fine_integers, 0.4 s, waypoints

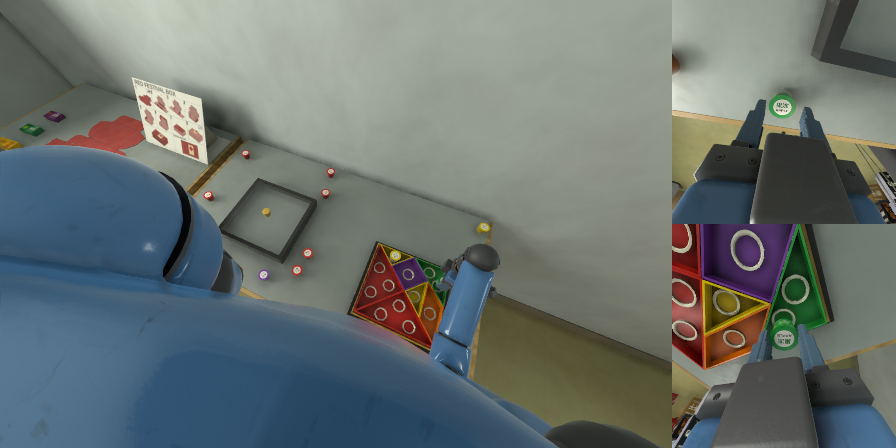R 435 -228 81, 0 0 -100, 97 -25 0, 39. L 200 671 54, -1 0 -100, 2 -100 0, 50. Base. Camera 90 28 850, 45 20 -87, 41 -91 0
43495,-22782,8102,24796,19287,36,3926,20015,67093,5409,31379,240,-93,5029,0,0,0

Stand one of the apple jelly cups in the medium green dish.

43376,-22852,5434,24802,19292,26,3685,20139,67265,3881,31419,238,33,5029,-3,-10,-4
